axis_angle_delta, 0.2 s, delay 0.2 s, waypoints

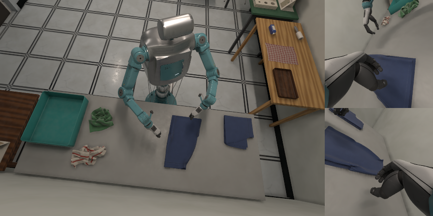R 521 -286 986, 0 -1 -100, 88 47 -1, 28, tips 15 26 124, 21 69 125, 4 69 125. L 493 65 985, -1 -1 -100, -38 92 0, 28, tips 15 -26 124, 21 -68 125, 4 -69 125. Base. Camera 783 -407 2195, -34 19 -92, 36 93 6

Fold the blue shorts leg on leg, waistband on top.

right position: -2.0 3.2 -1.3; rotation: 0.08 -0.02 1.00 3.2; gripper: 2.8; thumb: 0.0 0.0 0.0; middle: 0.0 0.0 0.0
left position: 0.9 1.8 -1.2; rotation: 0.01 -0.04 1.00 15.4; gripper: 2.8; thumb: 0.0 0.0 0.0; index: 0.0 0.0 0.0; middle: 0.0 0.0 0.0
base: 0.1 0.1 0.0
